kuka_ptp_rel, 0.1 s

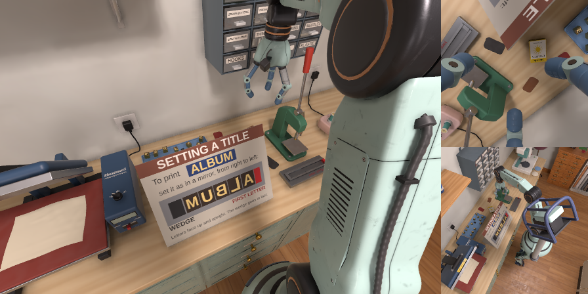R joints 21 14 81 3 83 -34, 455 -163 1243, -2 4 -100, 98 21 -2, 72, tips 0 -50 146, 35 20 147, -35 20 147. Torso joints 318. Base. Head -25 47. Camera 40 176 1570, 61 -29 -74, -42 -91 0

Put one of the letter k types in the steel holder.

PTP_REL {A1 -2.57, A2 1.70, A3 -0.48, A4 0.23, A5 -1.60, A6 11.10}
GRIP(51.3)
SET_thumb({thumb_x 0.0, thumb_y 4.3, thumb_z 0.0})
SET_index({index_x -3.4, index_y -1.7, index_z 0.0})
SET_middle({middle_x 2.9, middle_y -1.7, middle_z 0.0})
